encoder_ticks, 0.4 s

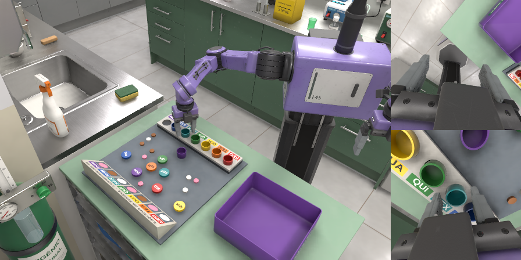R joints 115 138 71 127 -62 -124 7, 220 -542 945, 0 0 -100, 46 -89 0, 54. L joints 155 2 37 82 12 -95 65, 487 44 1206, 0 0 -100, 0 -100 0, 94. Torso joints 781. Base. Camera 1191 -340 1845, -73 -12 -67, -17 98 1
3361,3615,2855,3491,1342,632,2125,54,3812,2068,2466,2977,2187,970,2790,94,781,0,0,2048

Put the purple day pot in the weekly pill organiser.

3369,3411,2843,3396,1397,651,2221,48,3810,2067,2466,2975,2187,969,2790,94,781,0,0,2048
